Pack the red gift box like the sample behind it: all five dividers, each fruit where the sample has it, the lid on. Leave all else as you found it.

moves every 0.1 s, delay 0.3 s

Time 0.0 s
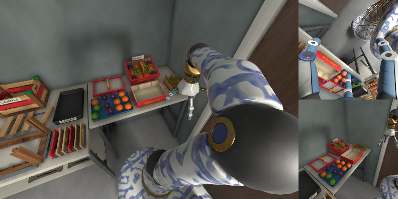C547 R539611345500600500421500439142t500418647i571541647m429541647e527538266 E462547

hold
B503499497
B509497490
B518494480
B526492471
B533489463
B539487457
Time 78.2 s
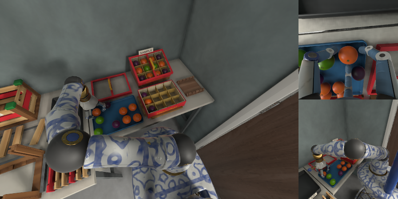C556 R414661337500600500524500597059t500463646i533518646m468519646e448578265 E484556

Rt500502498i496496497m502498498
Rt500506497i492494496m507496497
Rt500508497i491494496m509496496
R500498500m508497497
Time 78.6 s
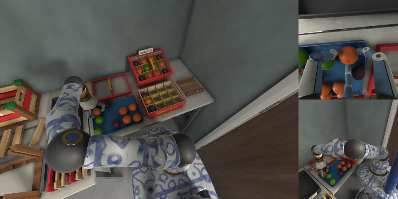C556 R414661337500600500524500597047t500469647i527516647m473515647e448578265 E484556

R500489500e501498498
R500477500t500506498m507496498e503494498
R503467501
R508463504500498500500
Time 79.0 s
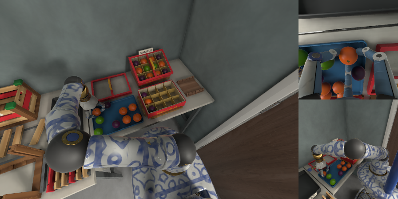C556 R415660337500600500524500597044t500470646i526515646m475515645e449578265 E484556

R521470509500496500500
R533481514500494500500e510483504
R542491518500492499500e509485507
R547498520500491499500e510485511
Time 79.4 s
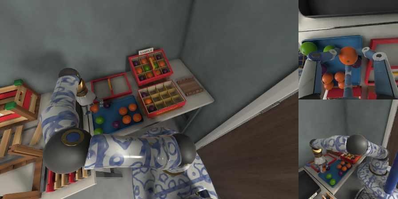C556 R417646338499600500522500598044t500470646i526515646m474515646e453570265 E484556

R548500521500490500500e510485513
R548499521500490499500i493494497e510486515
R548499521500491499500e511487517
R549500521500491499500e512488519
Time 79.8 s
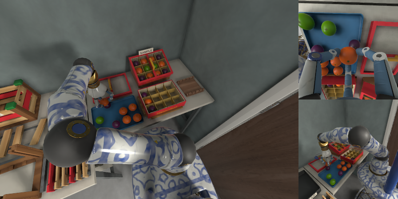C556 R437643346499600500510500600044t500470646i526515646m474515646e458563269 E484556

R549500521500491499500e512488521
R548499520500490499500e512489522
R548499520500490500500e513490523
R548500521500491500500e514492525
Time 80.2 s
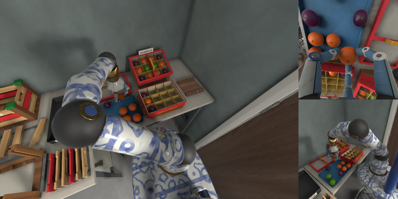C556 R458643355499600500495500600044t500470646i526515646m475515646e463557278 E484556

R548500521500491499500e514493527
R547500520500491499500e515494527
R547501520501491499500e515496528
R544505519501491499500e514500528
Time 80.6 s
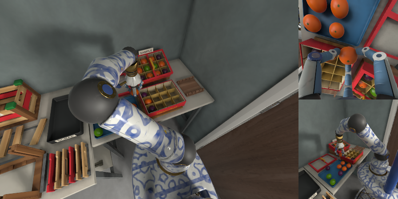C556 R480643364499600499480500598044t500470646i526514646m475515646e470553290 E484556

R533515514500493500500e509504526
R521524509500496500500
R509525504
R503521500
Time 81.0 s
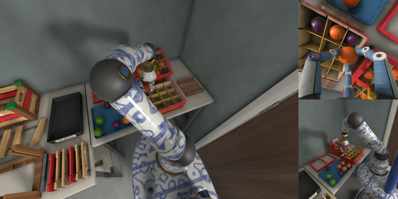C556 R500645372499600500467500594044t500470646i526514646m475515646e476553302 E484556

R501511499
R500503500
R499501500
hold
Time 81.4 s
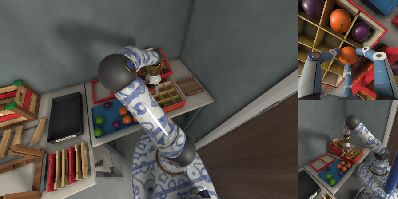C556 R504655374499600500464500593044t500470646i526514645m474515646e476556307 E484556

Rt500505499i495496499m505497499
R499500500t500502500i498499500m502499500
Rt500499500i501500500m499500500
R499500500t500499500i501501500m499501500
R499498500t500498500i502501500m498501500
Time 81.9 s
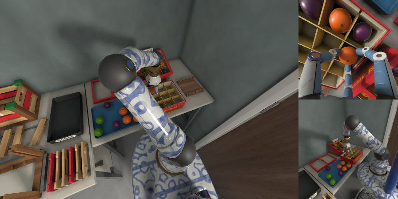C556 R504655374499600500464500593044t500469646i526514645m474515646e476556307 E484556

R497489499i502501500
R493481496m499501500
R481483487500499500500t500499500i502501500m498502500e496493477
R468490479500498500500t500499500i502501501e491495470
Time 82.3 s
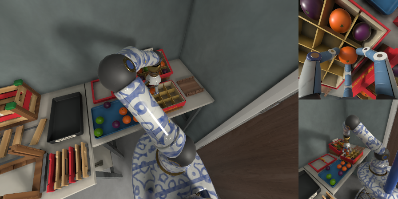C556 R503653373499600500464500593048t500467646i528516645m472515646e476555306 E484556

R460496474500497500500t500498500i502501501m498501500e490495467
R458499472500497500500i502501501
R456500472500497500500m499501501
R456499472499497500500
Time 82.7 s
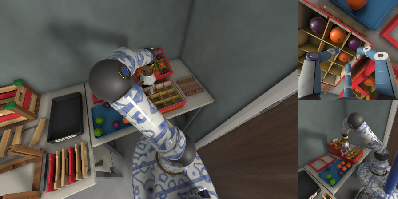C556 R491648365499600500462500592052t500466646i530517646m471517646e473552293 E484556

R456499471499498500500e492502470
R456500471500498500500e492504470
R456500471500497501500e494504473
R457500472499497501500e495505476
